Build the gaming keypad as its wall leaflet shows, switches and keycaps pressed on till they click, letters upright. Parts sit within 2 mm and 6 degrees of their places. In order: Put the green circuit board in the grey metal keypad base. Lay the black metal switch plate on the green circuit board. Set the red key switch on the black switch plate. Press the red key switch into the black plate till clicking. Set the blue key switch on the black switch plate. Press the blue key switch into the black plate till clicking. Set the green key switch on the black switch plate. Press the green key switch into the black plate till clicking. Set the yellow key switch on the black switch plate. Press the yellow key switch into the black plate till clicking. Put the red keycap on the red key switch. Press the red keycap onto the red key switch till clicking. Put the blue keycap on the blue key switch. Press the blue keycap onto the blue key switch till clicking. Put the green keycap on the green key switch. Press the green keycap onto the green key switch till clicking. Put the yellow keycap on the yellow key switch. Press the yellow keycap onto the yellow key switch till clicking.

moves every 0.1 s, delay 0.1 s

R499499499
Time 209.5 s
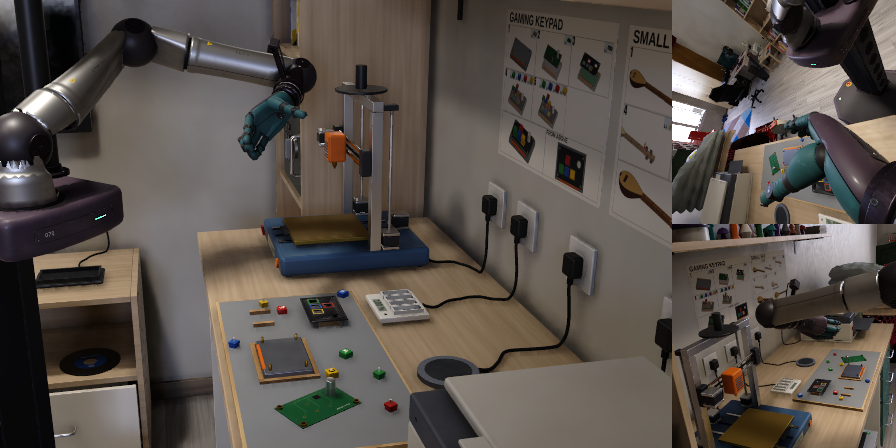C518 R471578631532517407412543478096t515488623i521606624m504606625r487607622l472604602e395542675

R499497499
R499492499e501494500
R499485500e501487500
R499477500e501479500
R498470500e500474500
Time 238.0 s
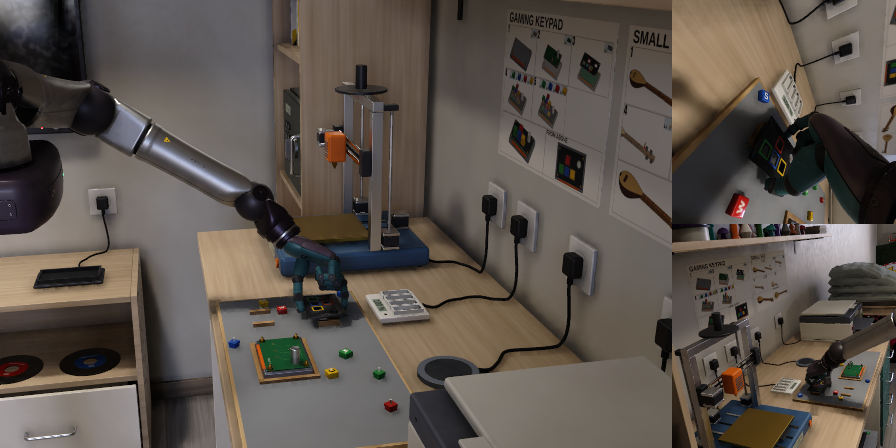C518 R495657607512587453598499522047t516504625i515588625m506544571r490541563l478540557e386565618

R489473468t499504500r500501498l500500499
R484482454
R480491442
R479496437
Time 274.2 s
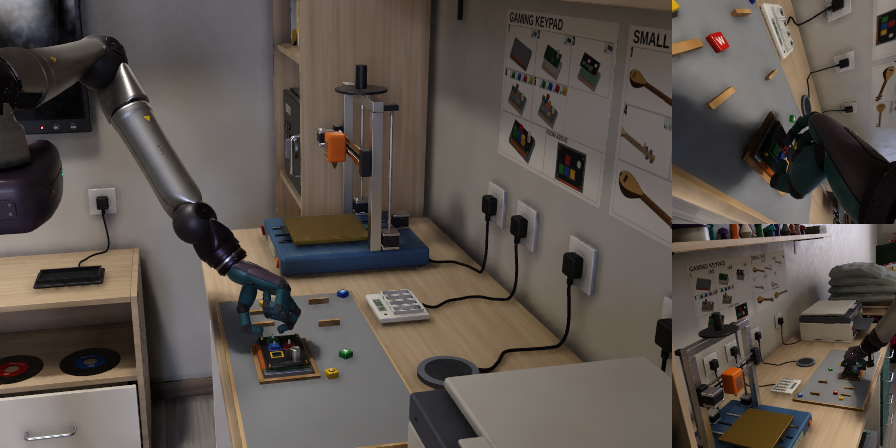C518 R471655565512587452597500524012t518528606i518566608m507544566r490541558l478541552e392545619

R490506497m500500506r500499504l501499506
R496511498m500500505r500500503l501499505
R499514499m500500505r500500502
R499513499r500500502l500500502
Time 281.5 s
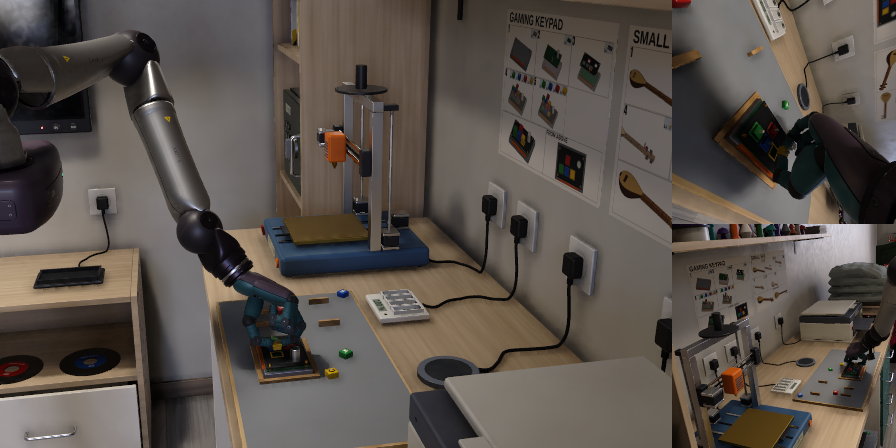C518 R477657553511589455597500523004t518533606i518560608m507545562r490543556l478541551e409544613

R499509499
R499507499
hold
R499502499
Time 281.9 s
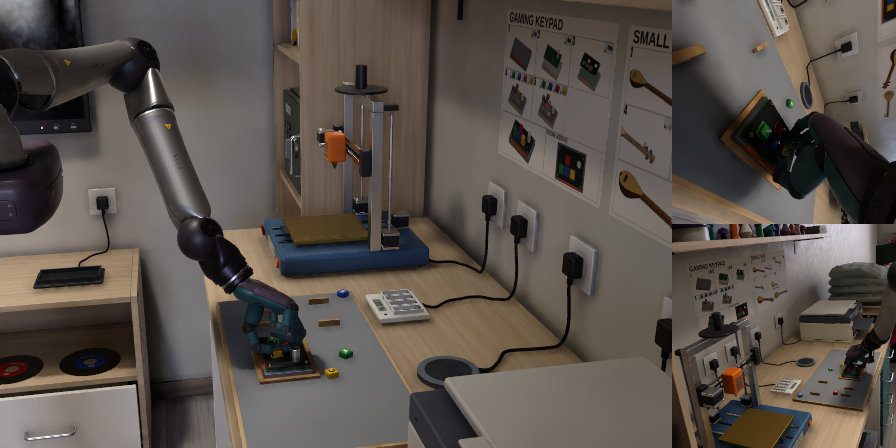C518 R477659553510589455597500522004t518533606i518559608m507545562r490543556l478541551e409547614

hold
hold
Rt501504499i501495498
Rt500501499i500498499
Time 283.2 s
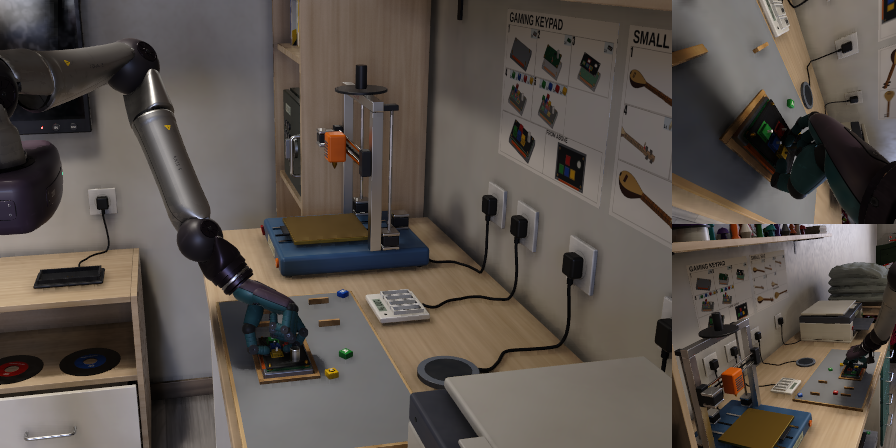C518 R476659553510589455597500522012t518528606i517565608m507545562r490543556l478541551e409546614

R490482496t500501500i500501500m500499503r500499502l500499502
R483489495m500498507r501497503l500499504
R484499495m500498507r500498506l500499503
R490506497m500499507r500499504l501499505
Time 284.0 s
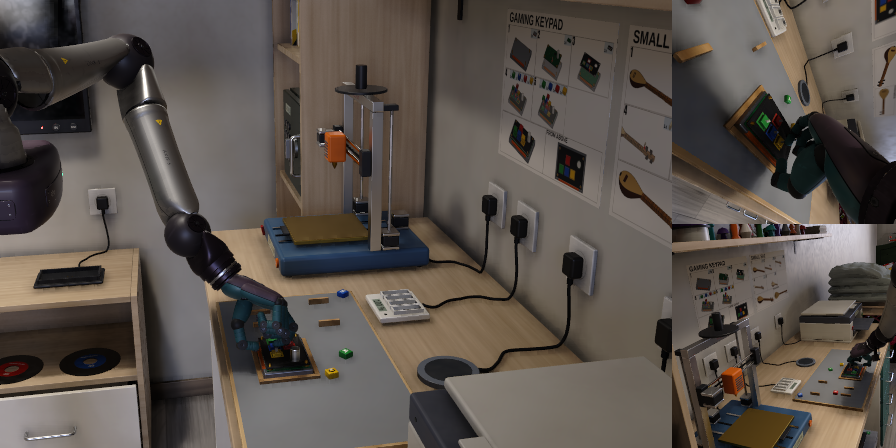C518 R472657552511589456598499522011t518529606i518565605m506544573r490540563l479539559e406546615

Ri500501504r500500502
Ri499501505r500500502l501500500
Ri499501506
R497509500499499502500
R497504500t500498500i499504507
R497494500i499505507
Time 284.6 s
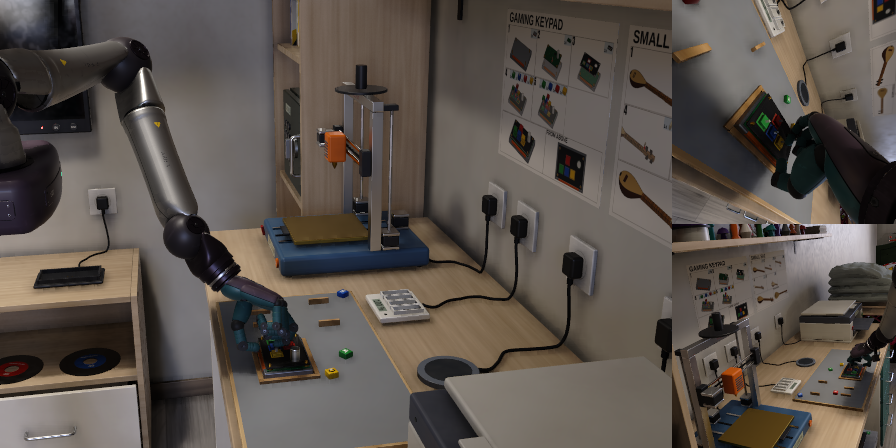C518 R472657552512589456598498522010t518529606i518565605m506543574r490540566l479539559e406547615

R498485507499493502500i499506506m500500501
R500480519499483502500i499505504
R501481532499473501500i500502500
R501487541500466500500i500498497
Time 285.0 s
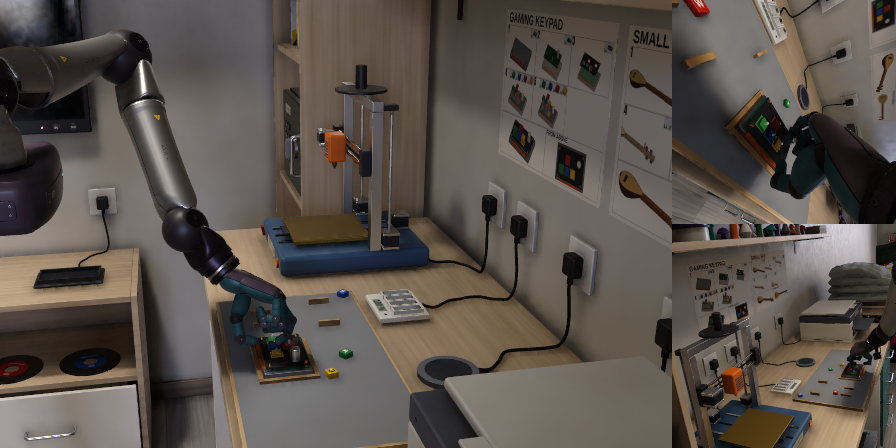C518 R472653556515589457595500532015t518527606i517571612m506543574r490540566l479539559e405540615

R501495545500462500500i501497496e491501504
R501499547500460500500e492507504
R501501547500460500500i500499499
R502501547501460500500
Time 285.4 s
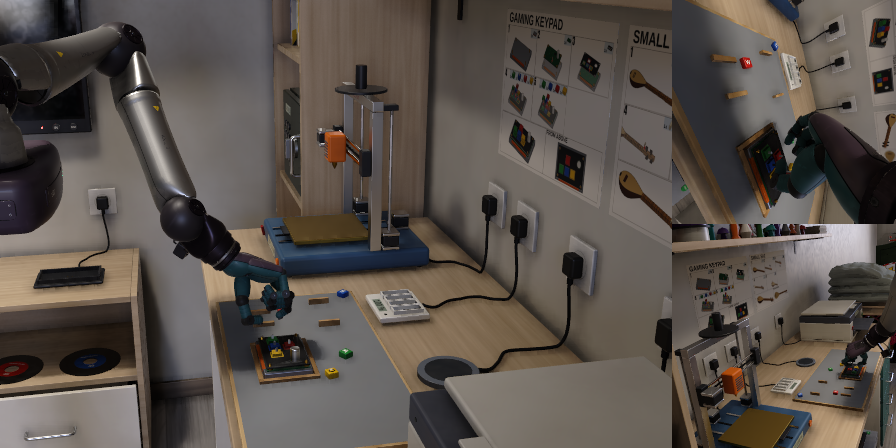C518 R473651571532589466573500569014t518527606i517568608m506543574r490540566l479539559e402541616

R502500547501460500500
R502500546501460500500l500500501e503513499
R503500546501460500500e502514500
R503501546501460500500
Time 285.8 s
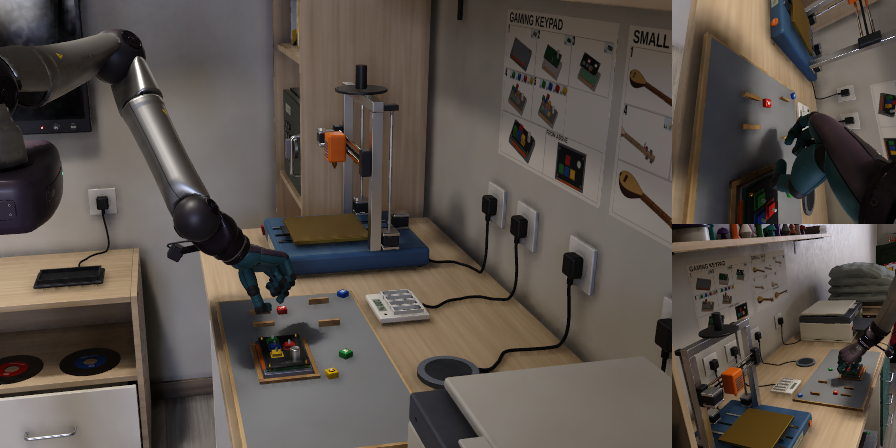C518 R475651588543589484535500594014t518527606i517568608m506543574r490540566l479539560e402545616

R503503546500460500500
R504505545500460500500
R503511538500466500500
R502518526501477500500e510525494
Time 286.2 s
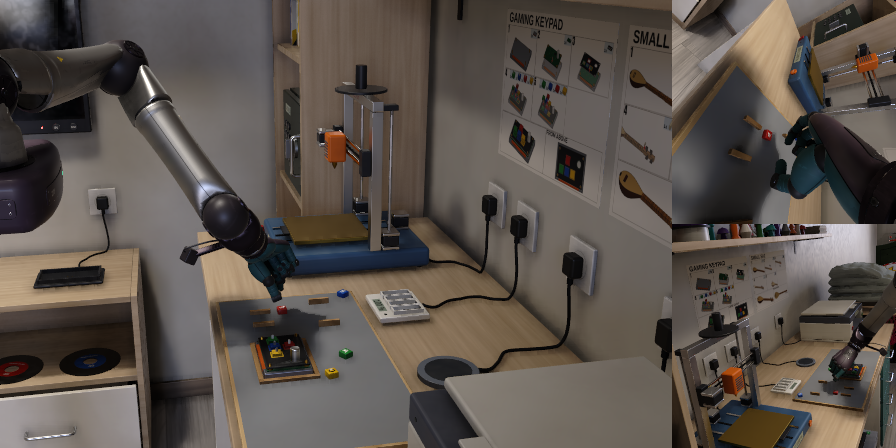C518 R476652604546589504491501600014t518527606i517568608m506543574r490540566l479539560e405550615

R501520513501487501500
hold
hold
R499501500
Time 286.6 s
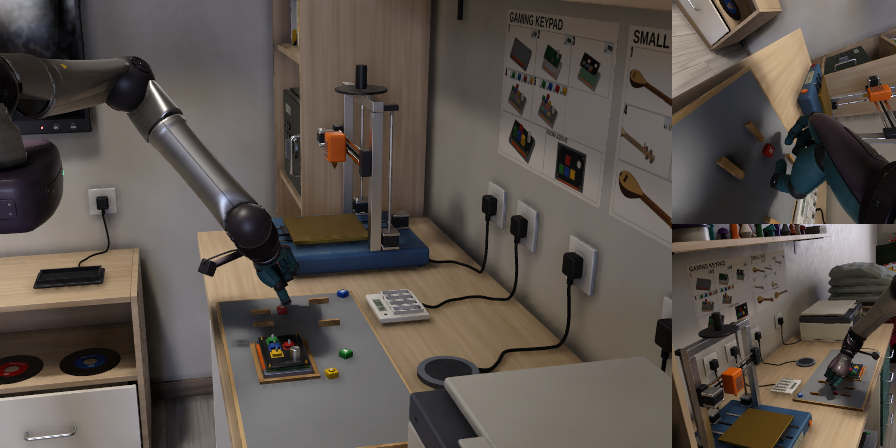C518 R477658609544589512475500597014t518527606i517568608m506543574r490540566l479539560e407555614

hold
hold
R500507499500500499500
R500514499500499499500
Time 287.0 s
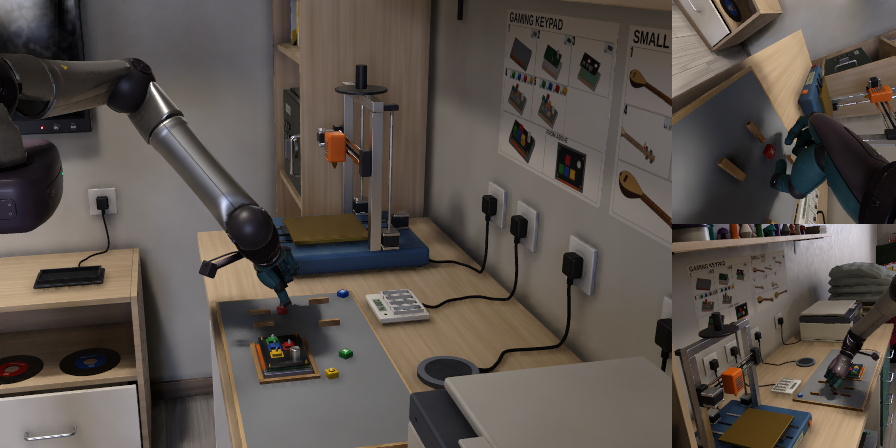C518 R477658610544589512475500597014t518527606i517568608m506543574r490540566l479539560e407555614

R499517499
R499514499
R499509499
hold
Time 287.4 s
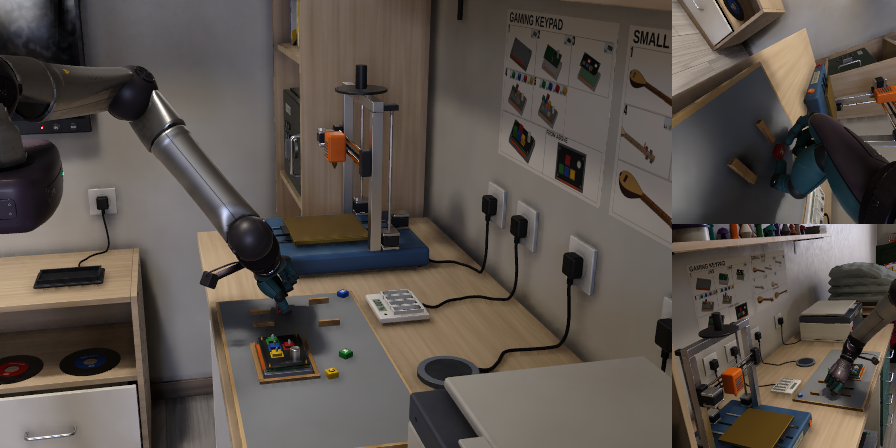C518 R477664610545589512474500597014t518527606i517568608m506543574r490540566l479539560e408559613

hold
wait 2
Rt500505500i501495500
hold
Ri501495500
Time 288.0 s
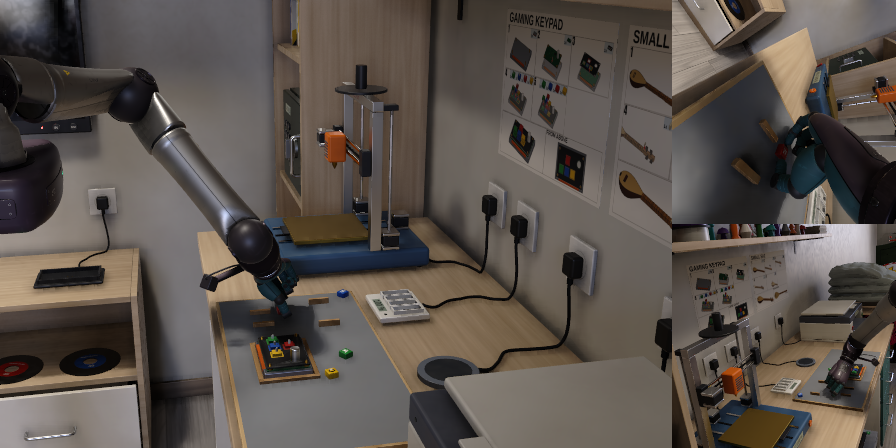C518 R477664610545589512474500597010t518529606i518565608m506543574r490540566l479539560e408560613

Ri500495500
Ri500495500
Rt500498499i500499499
Rt500501499i501498498m500500498r500500499l500500498
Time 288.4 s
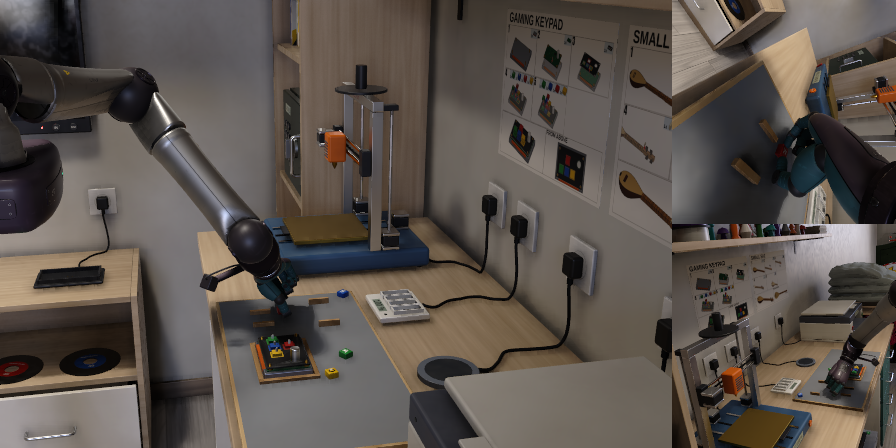C518 R477664610545589512474500597006t517531607i518561609m506543574r490540566l479539560e408559613

Rt500504498i501496497m500500497r500500497
R500494499m500500497l501500497
R499485499t501506498i501494498m500500497r500500497
R500475498500501500500i501493498m500500497r500500497l501501497
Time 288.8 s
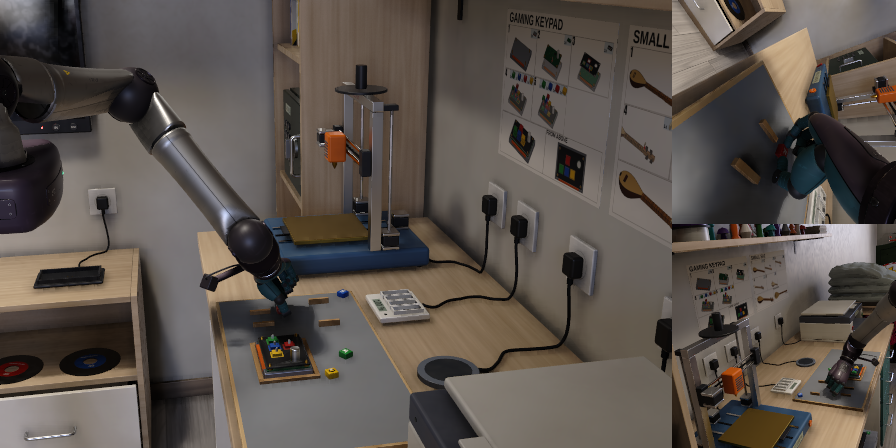C518 R477664610545589512474500597005t518532606i518561607m506543572r490540563l479539558e408559613

R500467495500504500500m500500497e492479506
R500466488500512500500m500500497r500500497l500500498
R501469478500521500500m500500497r500500497l500500498
R502476470500530500500
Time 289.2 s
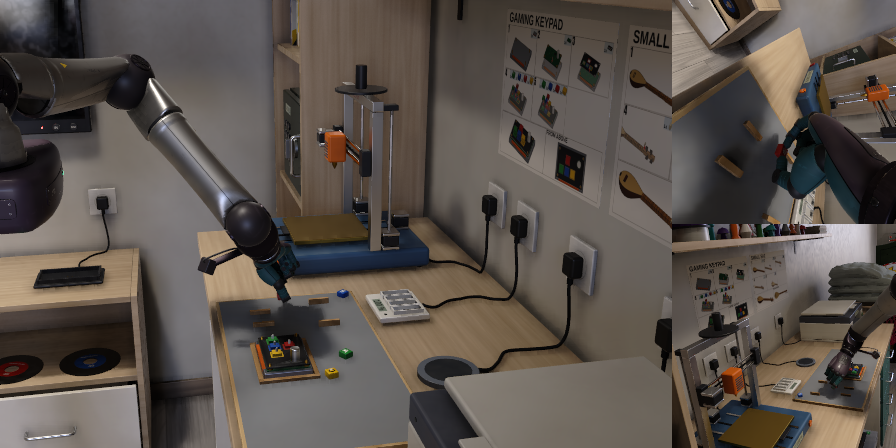C518 R477653608546589509481500598005t518532606i518560608m506543568r490540560l479540555e405550615

R503485464500535500500m500500497r500501498l500501498
R503492462500538500500e491483503
R503496461500538500500
R503498461500539500500m500501498r500501499l500501498
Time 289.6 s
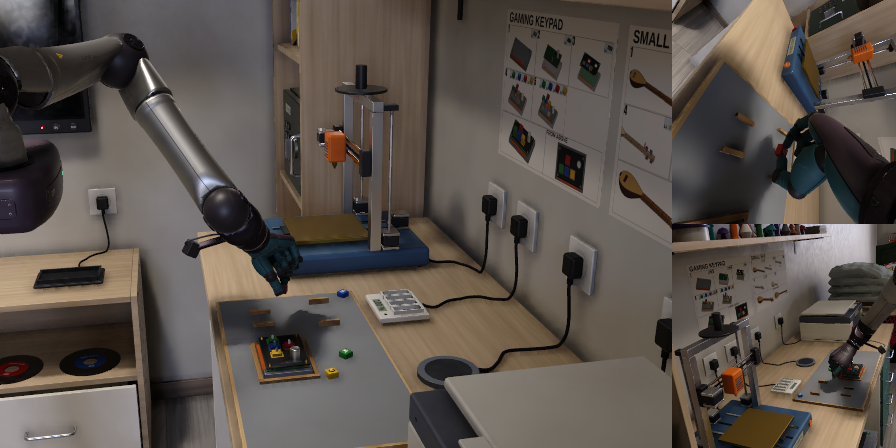C518 R478649596545589491520500598005t518532606i518560608m506544564r490541558l478541552e403543616

R503499461500539500500
R504500461500539500500
R504500460499539500500t500505497i501493496r499501499e495493501
R504499461499539500500e495494501
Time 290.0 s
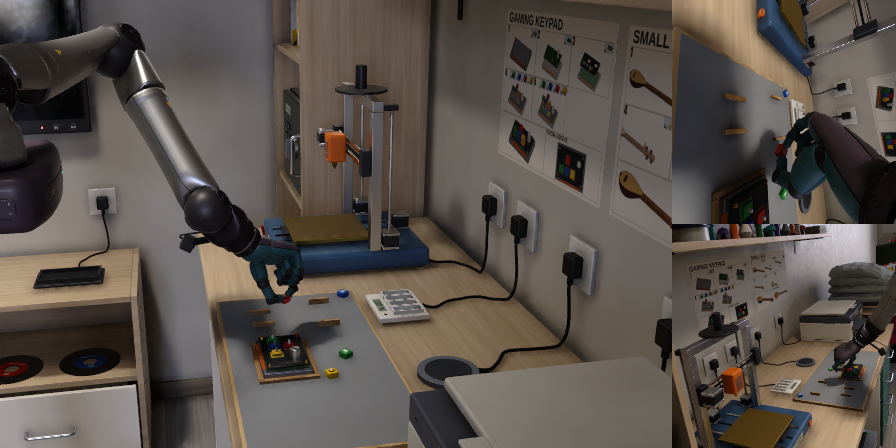C518 R479649582537589473560500580005t518532606i518560608m506544563r490541557l478542551e402539616

R504499461499539500500e498494500
R505499461499538499500
R506501460500538499500
R505505466500533499500
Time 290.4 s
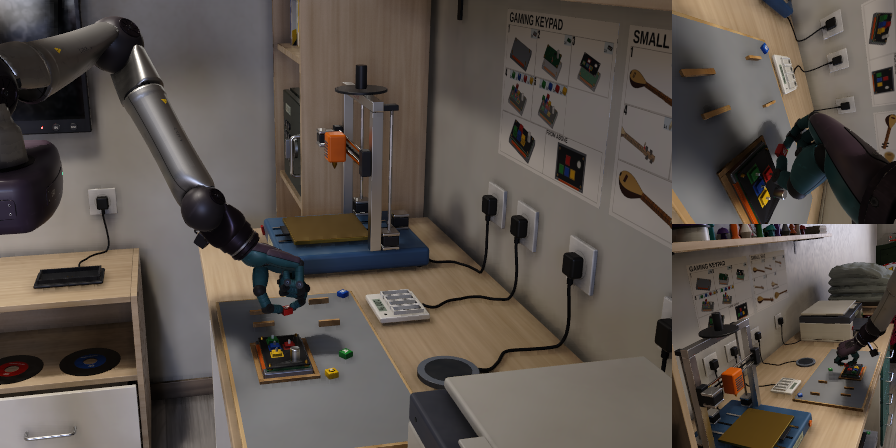C518 R480648571524589460586500552005t518532606i518561608m506545563r490542556l478542551e402538616

R503512474500525500500
R501514484499515500500
hold
R500504496500503500500
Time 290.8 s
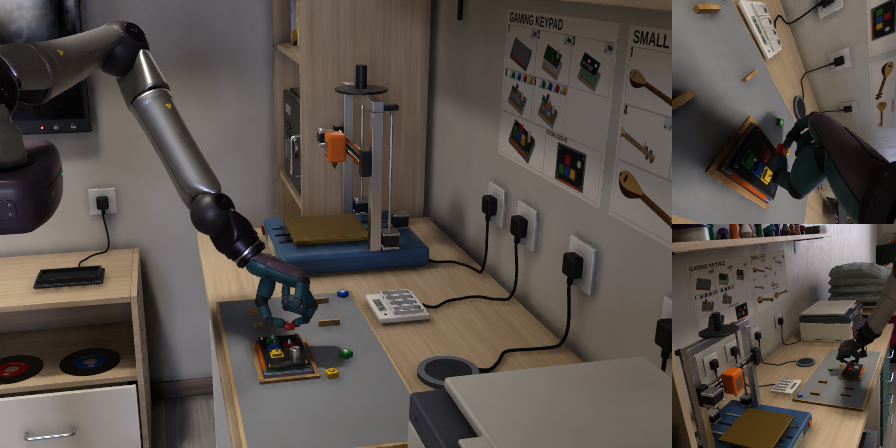C518 R481652561510589455598500521005t518532606i518561608m506545563r490542556l478542551e404541615

R500501498500501500500
R500500499
hold
hold
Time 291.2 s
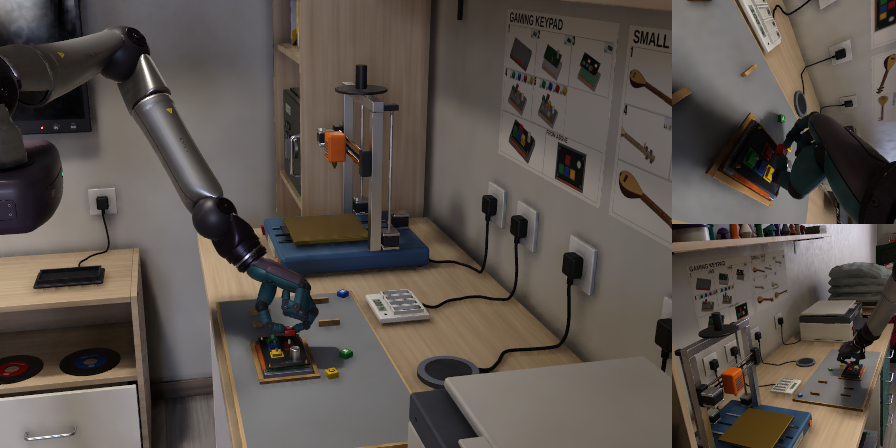C518 R481653561509589454598500520005t518532606i518561608m506545563r490542556l478542551e405542615

R499501499
R499502498500499500500
R499504498500498500500
R499504498
R499505499
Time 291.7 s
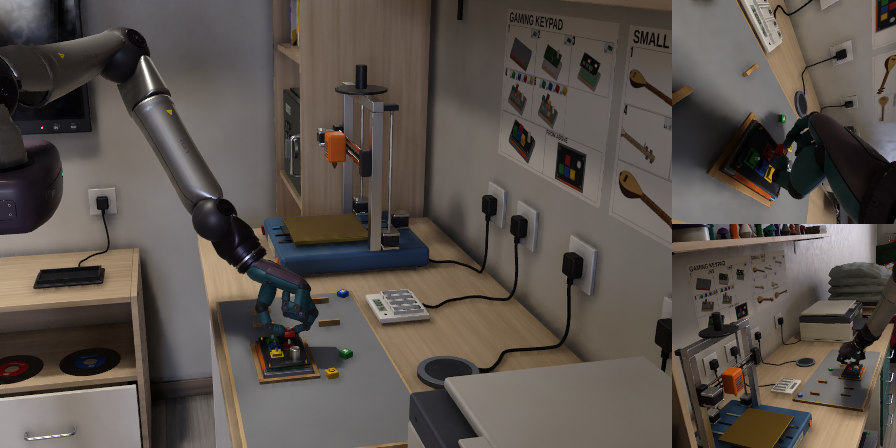C518 R481654561510588454598500521005t518532606i518561608m506545563r490542556l478542551e405543615

R499505499500499499500
R499506499
R499506499
Rt499505497m500501500r500501500
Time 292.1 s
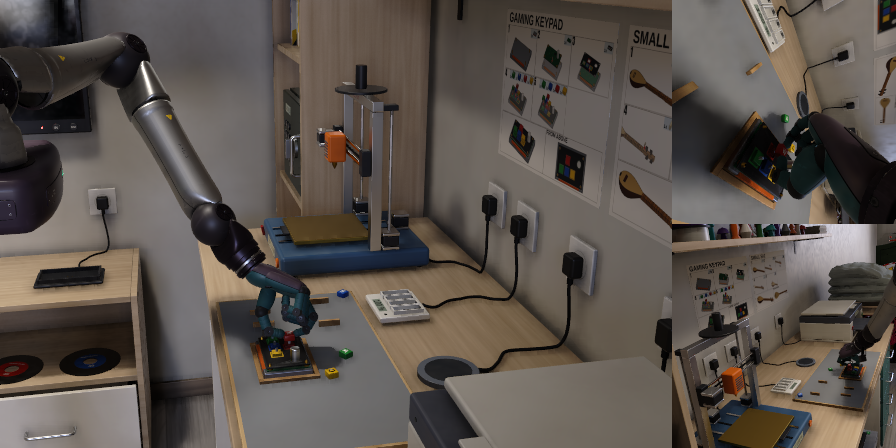C518 R481656560511588454598500522005t518532606i518561608m506545563r490542556l478542551e404546616

R500502499
hold
hold
Rt500502499i501496498
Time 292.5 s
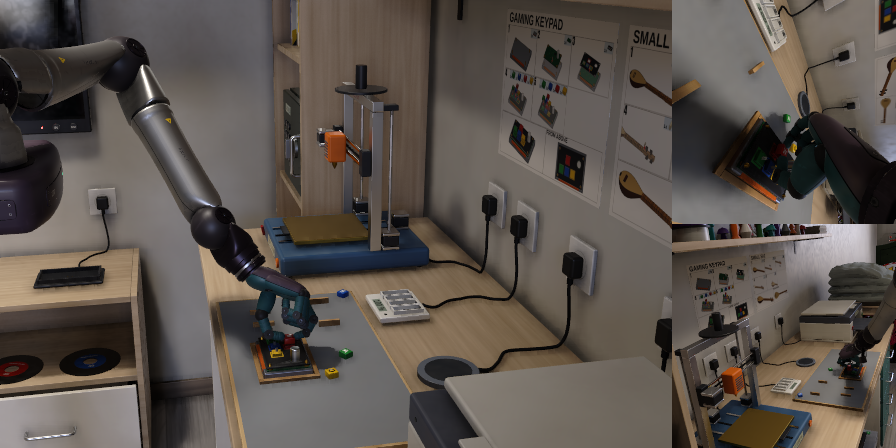C518 R481657560511588454598500522006t518532606i518561608m506545563r490543556l478542551e404546616

Rt501500500i500499500
Rt500497500i500502500
Rt500495502i499504500
Rt499495500i499505499
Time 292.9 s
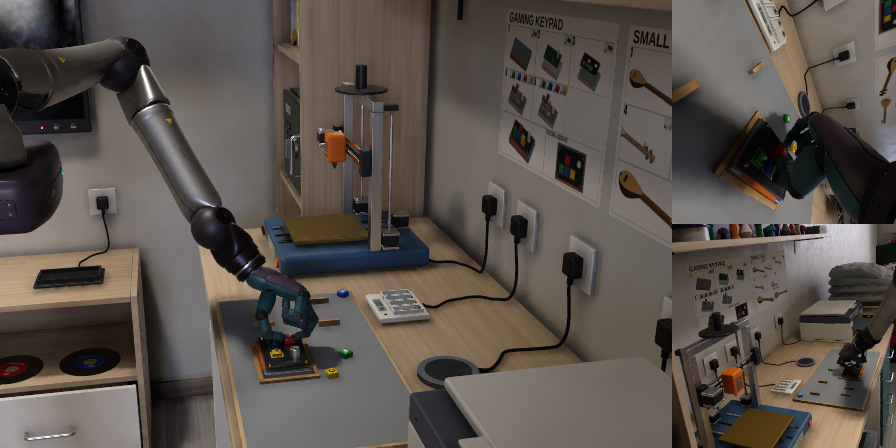C518 R481657560511588454598500522008t518530606i518562608m506545563r490543556l478542551e404546616

Rt500498500m500499502r500499501l500499501
Rt500499499m500499503r500499502
Ri500501500
R499496499r500500502l501500501
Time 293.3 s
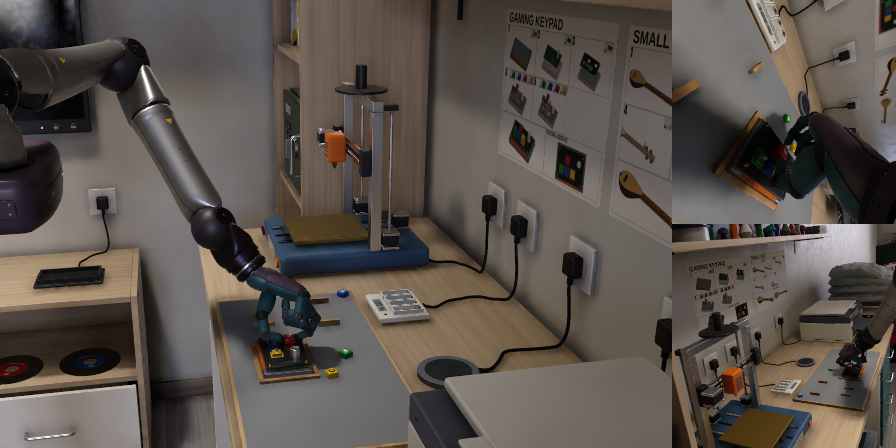C518 R481657560511588454598500522013t518527606i517567608m506544565r490542558l478541552e404546616

R498489499m500499504r500499504l500500503
R493487498m500500506r500499504l500499503
R484489497m500500506r500500504l501497504
R481497495m500500505r500501503l501498503
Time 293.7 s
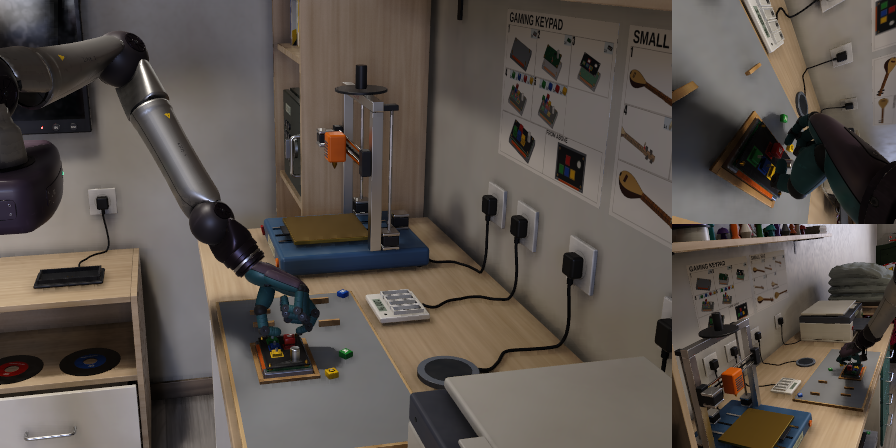C518 R480654560511588454598500522013t518527606i517567608m506544570r490541562l478540555e404544616

R486503497r500500502l501499503
R493508497r500500502
R498511499m500500501l500500502
R499510499r500500502
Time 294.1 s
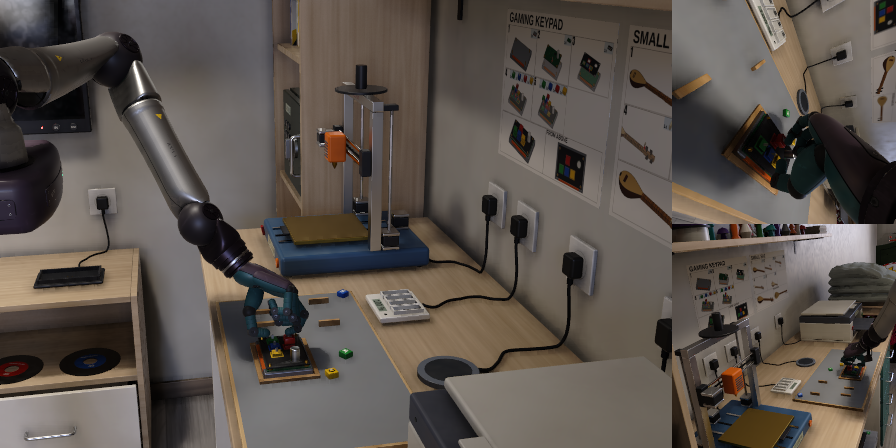C518 R476655559511588454598499522013t518527606i517567607m506544574r490541564l479539558e401544617

Ri500500501r500499501
Rr500499501
Ri500501503
hold
Ri499501504
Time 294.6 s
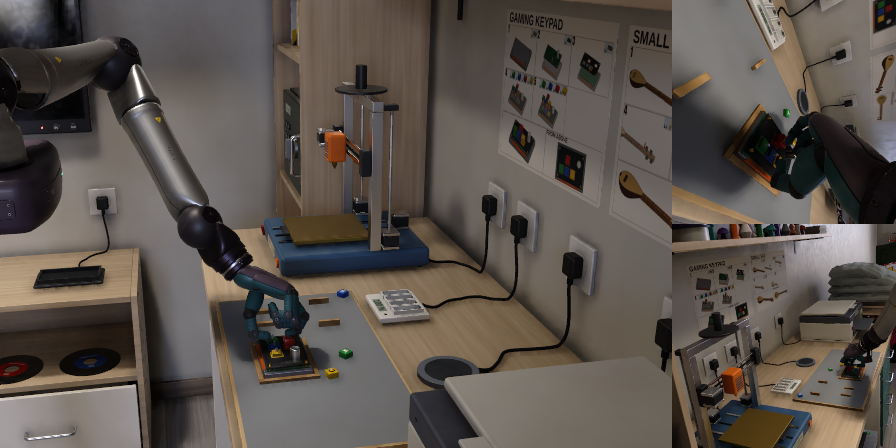C518 R476655559512588455598498522012t518527606i518566606m506543574r490540566l478538559e400546617

R498504501500499502500t499499500i499502504
R499496504500496502500i499503504
R501487509500492502500t500499500i499503504
R507484521499481501500
R511485531499471500500i500501500e499489500
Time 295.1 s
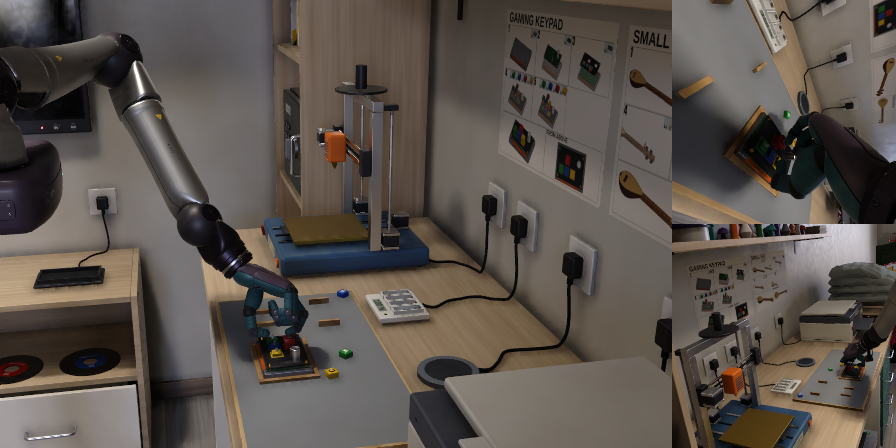C518 R477653561513589456596499527014t517527606i517568610m506544574r490540566l478538559e401542617

R514491538499464499500i500499498
R515496542499460499500
R516499543499459499500
R516500543499459500500
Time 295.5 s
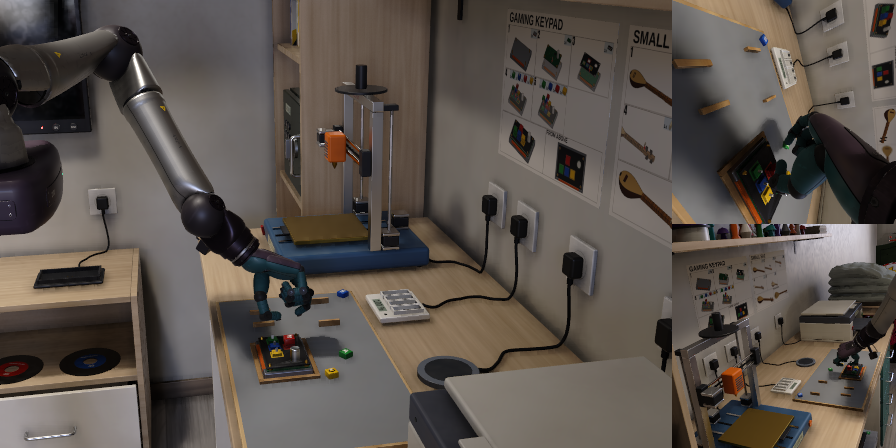C518 R482650574530588463578500563014t517526606i517568608m506544574r490540566l478538559e402542616

R516500543500459500500e516511494
R516500543500459499500e518513493
R517500542501458499500e519518492
R518500542501458499500
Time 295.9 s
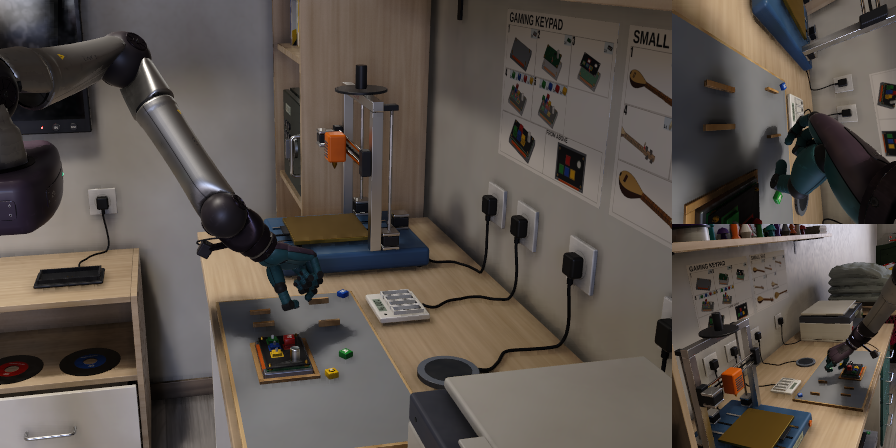C518 R488651590545587479542500591014t517526606i517568608m506544574r490540566l478538559e407546614

R518500541501459499500
R518500542500459499500
R518500542500459499500e525522485
R519500542501459499500e528523482
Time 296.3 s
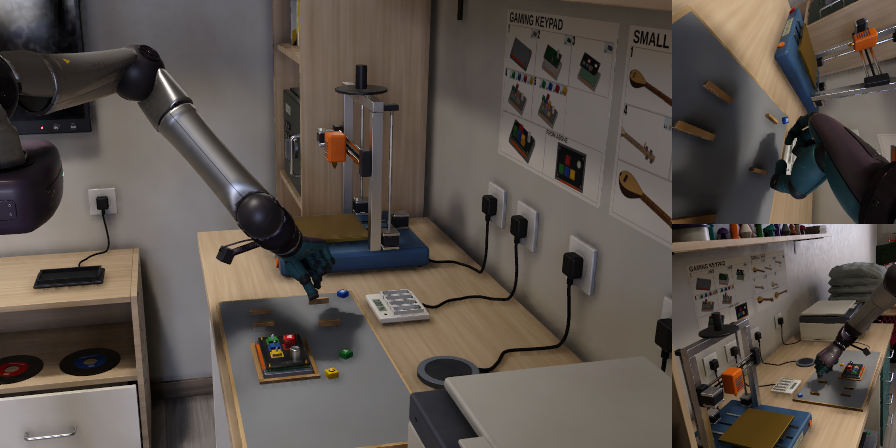C518 R495651605550587502496500600014t517526606i517568608m506544574r490540566l478538559e414552611

R520500542501459499500e529525479
R520500541501459499500
R520502540501459499500
R518505539501461500500
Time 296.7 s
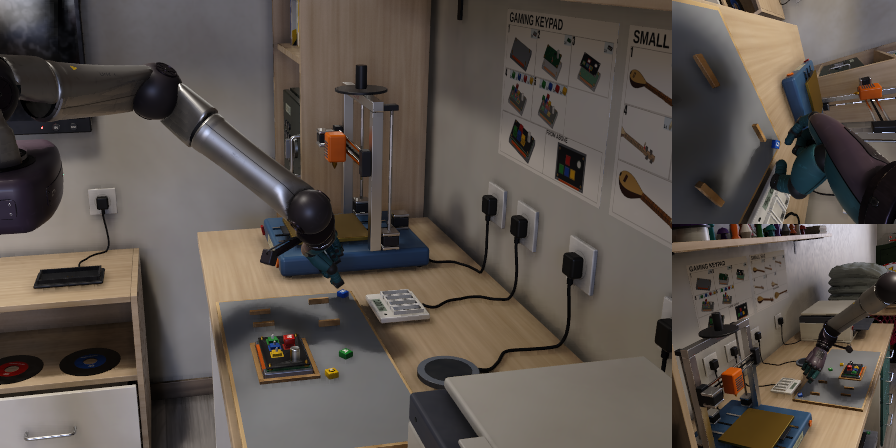C518 R502651620545586525451500587014t517526606i517568608m506544574r490540566l478538559e425560603

R513513529501470500500
R508520519501480500500
R503518509
hold
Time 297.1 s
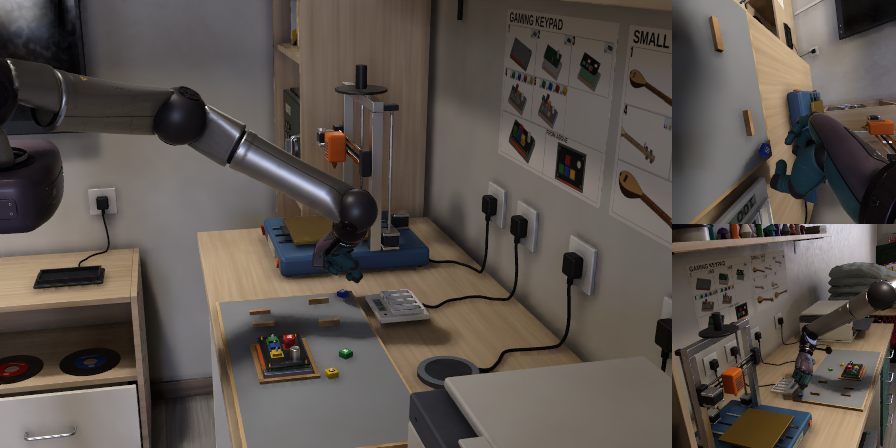C518 R506656630534586538426500567014t517526606i517568608m506544574r490540566l478538559e434569592

hold
hold
hold
hold
R499507500
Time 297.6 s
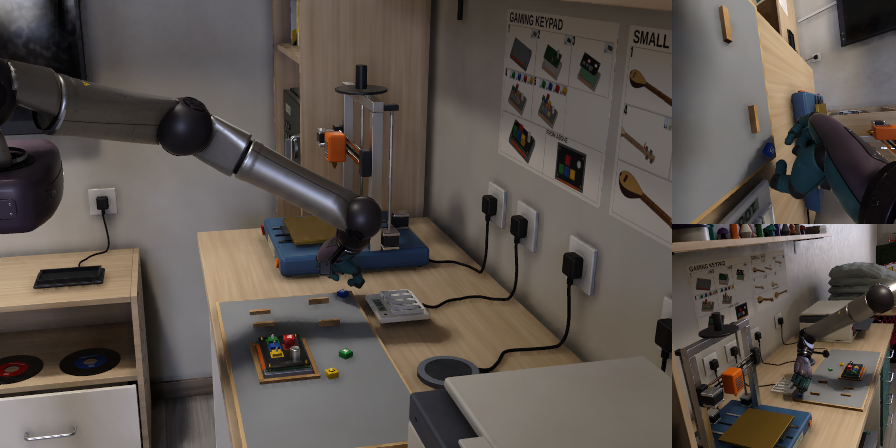C518 R506658631533586539424500565014t517526606i517568608m506544574r490540566l478538559e435569591

R498514500
R498517500500499500500
R499514499
R499509499
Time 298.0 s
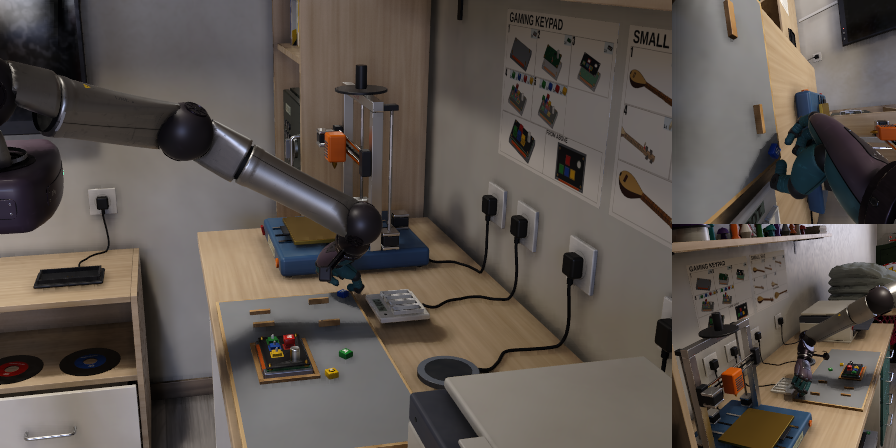C518 R506662631533586539424499565014t517526606i517568608m506544574r490540566l478538559e436573588

hold
hold
hold
hold
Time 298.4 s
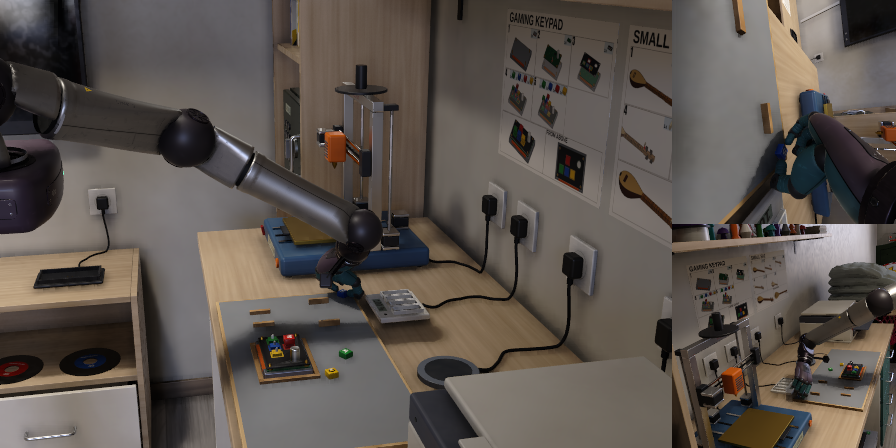C518 R506664631533586539424500565014t517526606i517568608m506544574r490540566l478538559e436574587

Rt500505501i501495500
hold
Rt500504500i501495500
Ri500495500
Rt500501500i500495500
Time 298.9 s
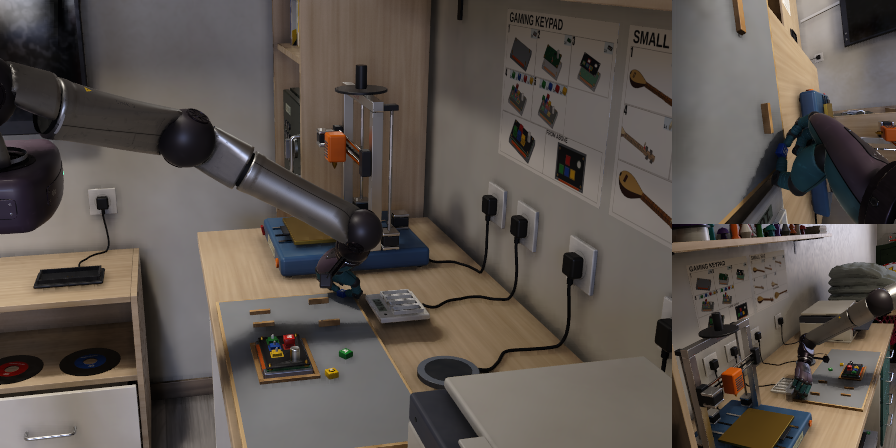C518 R506664631533586539424500565007t517531607i518562608m506544574r490540566l478538559e436574587

Rt500497499i500499499
Rt500500499i500498498m500500499r500500499
Rt501504497i501496497m500500497r500500497l501501498
Ri501495497l501501497
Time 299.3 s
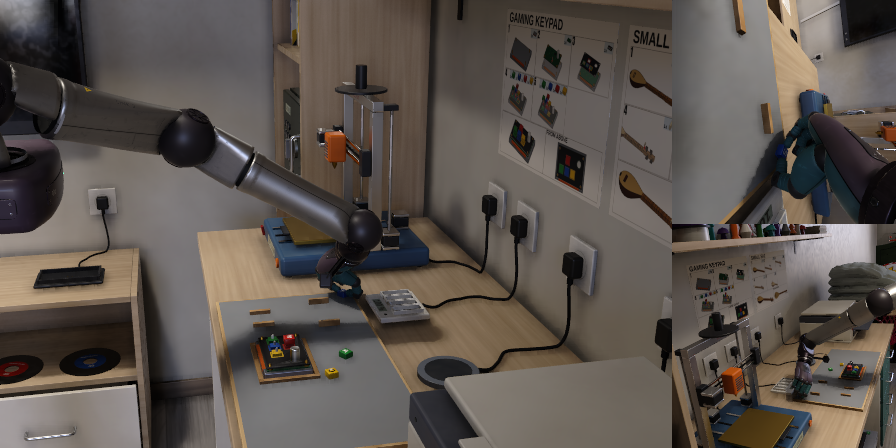C518 R506664631533586539424500565007t518530606i518560607m506544573r490540565l479539559e436574587

Rm500500497r500500497
R499494499t500505499i501493498m500500497r500500497l501500498
R499484499m500500497r500500497l500500498
R498474497500501499500t499504498m500500497r500500497l500500498
